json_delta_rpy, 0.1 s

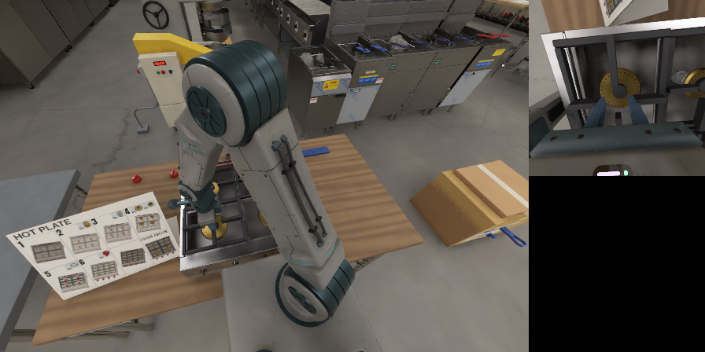R 343 236 195, 0 0 -100, 100 -1 0, 39. Base. Head -14 52. Camera -2 133 849, 60 -15 -78, -24 -97 0

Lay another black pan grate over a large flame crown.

{"arm": {"position": {"x": 0.0, "y": -0.2, "z": -0.7}, "rotation": {"roll": 0.0, "pitch": 0.1, "yaw": -0.2}, "grip": 0.49}}
